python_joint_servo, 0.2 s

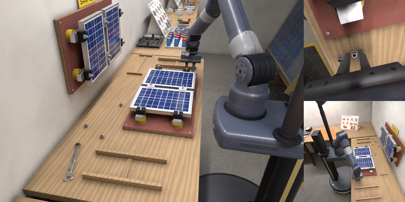R joints 60 53 80 0 47 25, 309 -435 15, 1 0 -100, 100 8 1, 25. Torso joints 533. Base. Camera 258 873 604, 17 -84 -52, -98 -21 1
arm.servo_j([1.052, 0.929, 1.393, 0.005, 0.812, 0.432])
arm.gripper.move(0.025)
torso.move(0.533)
base.move(0.000, 0.000, 0.000)

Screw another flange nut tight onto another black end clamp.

arm.servo_j([1.051, 0.929, 1.392, 0.005, 0.813, 0.433])
arm.gripper.move(0.000)
